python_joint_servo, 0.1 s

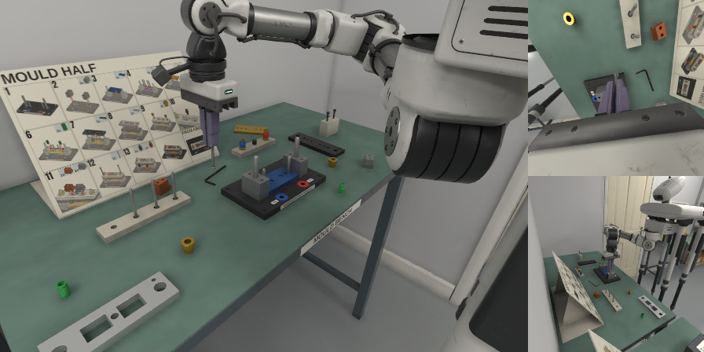R joints 54 98 -77 124 -76 96 -21, 621 63 157, 0 0 -100, 100 5 0, 4. Torso joints 673. Base. Camera 138 403 418, 60 -62 -51, -70 -71 4
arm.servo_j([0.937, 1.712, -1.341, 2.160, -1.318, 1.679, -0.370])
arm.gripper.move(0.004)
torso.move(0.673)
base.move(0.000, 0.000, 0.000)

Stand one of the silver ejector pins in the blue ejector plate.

arm.servo_j([1.102, 1.679, -1.333, 2.223, -1.331, 1.696, -0.476])
arm.gripper.move(0.000)
